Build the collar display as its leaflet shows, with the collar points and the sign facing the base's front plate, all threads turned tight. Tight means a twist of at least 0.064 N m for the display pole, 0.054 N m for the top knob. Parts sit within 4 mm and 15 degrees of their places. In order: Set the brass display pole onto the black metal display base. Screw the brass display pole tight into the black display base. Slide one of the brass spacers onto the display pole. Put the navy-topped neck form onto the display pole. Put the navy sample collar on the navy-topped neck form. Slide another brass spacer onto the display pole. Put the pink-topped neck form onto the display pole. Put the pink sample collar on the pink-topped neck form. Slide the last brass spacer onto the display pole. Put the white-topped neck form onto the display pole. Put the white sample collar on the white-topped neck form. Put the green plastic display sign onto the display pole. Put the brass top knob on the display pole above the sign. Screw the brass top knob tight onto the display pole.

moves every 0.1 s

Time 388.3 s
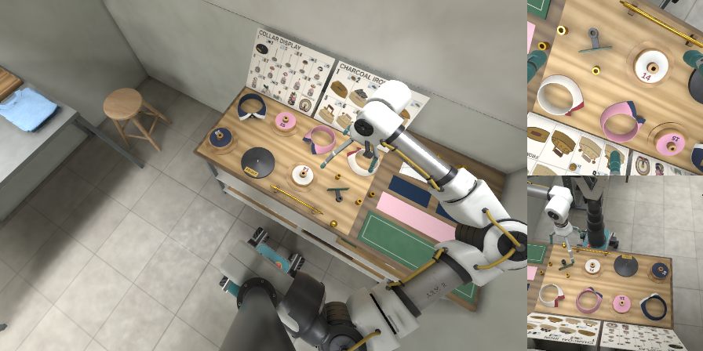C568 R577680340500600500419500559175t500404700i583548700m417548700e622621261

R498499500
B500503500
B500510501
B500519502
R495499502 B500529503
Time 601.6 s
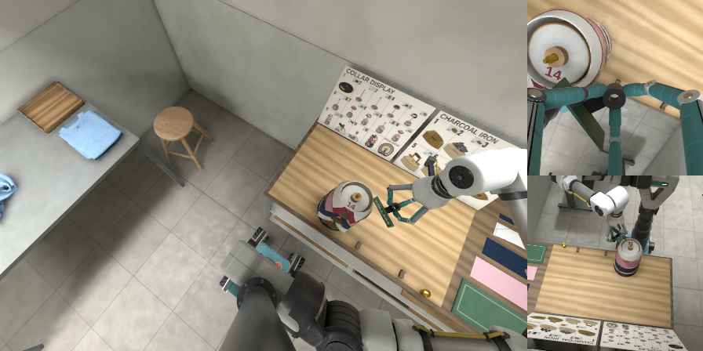C568 R607673291500600500577500436021t500482699i514508698m485509699e634618211

R454477526500465501500
R456492525500467500500
R462504521500472500500
R469511517500478500500
R478510511500485501500
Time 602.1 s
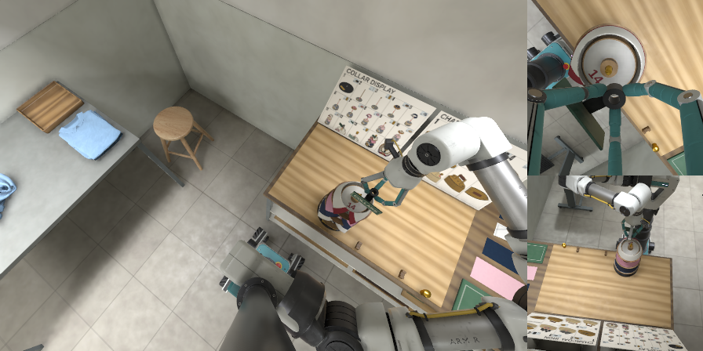C568 R588668302500600500599500483021t500482699i514508698m485509699e631613227

R488506506501492501500
hold
hold
R498499499
hold
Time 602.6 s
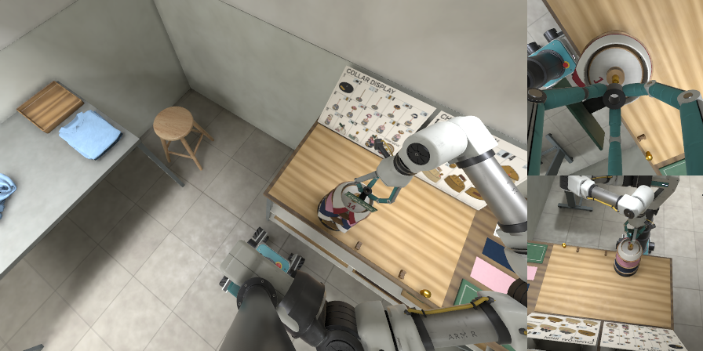C568 R585670304499600500600501490021t500482699i514508698m485509699e631613230

R498504500499499499500
R498513501498498497500
R498519501498498497500e501503503
R498520501
R498517500
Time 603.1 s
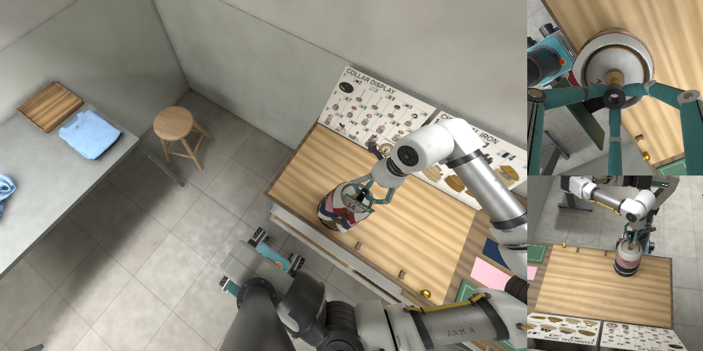C568 R585675304502600498600498492021t500482699i514508698m485509699e631614231

R499516499i482489493
R499516499
R498516500
R498515500
R498515500
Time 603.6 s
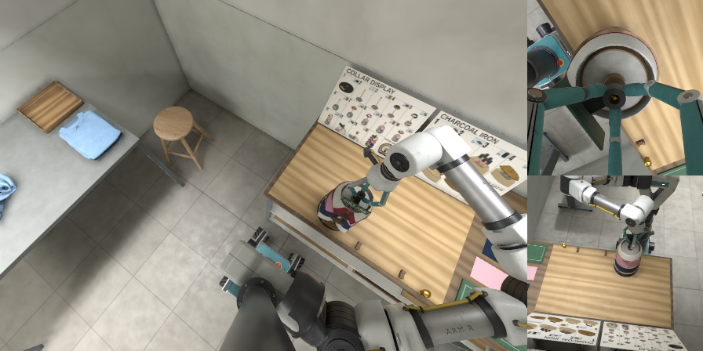C568 R585683304502600498600498492021t500482699i514508698m485509699e632617232

R498512500
hold
hold
R498500499500500499500
hold
